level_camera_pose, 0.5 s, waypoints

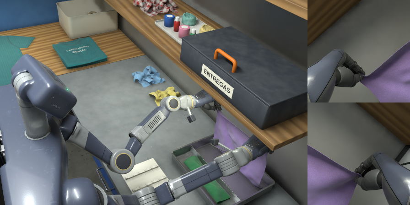R 444 875 872, 56 70 43, 56 -71 43, 0, tips 14 43 123, 22 52 126, 2 47 126, -12 47 122, -28 48 109. L 314 876 1100, 66 70 26, -65 71 -26, 0, tips 13 -44 124, 22 -47 125, 5 -50 127, -13 -46 122, -28 -49 109. Base. Camera 1126, 2 62 79, 100 -4 0
R611719468556570543556429543000t500500500i500500500m500500500r500500500l500500500 L579719525566570526435571474000t500500500i500500500m500500500r500500500l500500500 B500500500

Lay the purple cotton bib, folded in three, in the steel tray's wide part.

R599734461556570543556429543000t505529485i497481491m503491494 L566734518566571526435571474000t506470484i496516492m500512493r500499500l501499500
